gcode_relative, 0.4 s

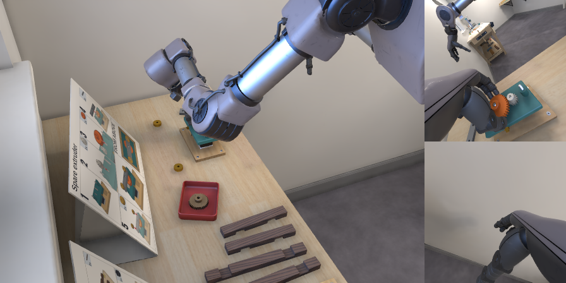R 636 -9 973, 0 0 -100, 100 0 0, 96, tips 15 -12 123, 26 105 124, 5 106 125, -16 106 122, -40 102 103. L 438 388 938, 0 -1 -100, -21 98 -1, 46, tips 15 -14 124, 23 -75 125, 5 -76 125, -12 -43 56, -28 -39 51. Base. Camera -570 559 1720, 75 -15 -65, -20 -98 0

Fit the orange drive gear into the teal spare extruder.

T2 G91 G1 X0.1 Y-0.1 Z-6.4 A0.1 B0.2 C5.4 S31.8
